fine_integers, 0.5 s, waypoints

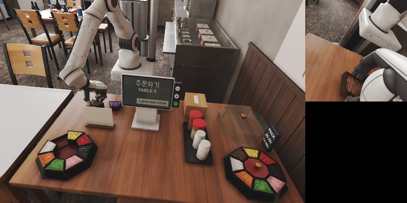R 461 -130 60, 0 0 -100, -95 32 -1, 51, tips 21 30 177, 34 101 178, 9 102 178, -14 59 81, -31 59 73. Base. Camera 1275 241 719, -80 -4 -60, -8 100 5
46108,-13036,5989,-18306,25503,-74,5057,2130,2957,17657,3390,10136,17813,897,10152,17798,-1374,5875,8098,-3084,5857,7317,0,0,0

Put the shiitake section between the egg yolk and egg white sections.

50450,-14424,16734,-20666,23704,-75,3609,2323,4956,17268,3281,9085,17615,815,9206,17568,-1476,6068,7934,-3038,5857,7305,32,25,7
